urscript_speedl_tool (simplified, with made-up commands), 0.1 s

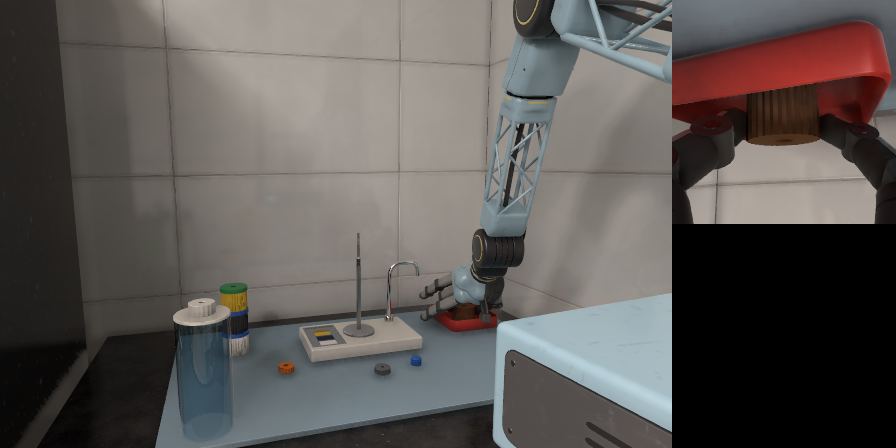R 323 366 1087, -2 70 72, -100 -8 5, 48, tips 0 -38 175, 30 98 175, 0 34 177, -30 99 175. Camera 415, 0 13 99, 100 1 0

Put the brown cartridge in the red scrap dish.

speedl(in_tool([0.000, 0.000, 0.000, 0.00, 0.00, 0.00]), a=5)
rq_move(173)
set_thumb([0.000, 0.000, 0.000])
set_index([0.000, 0.000, 0.000])
set_middle([0.000, 0.022, 0.001])
set_ring([0.000, 0.000, 0.000])
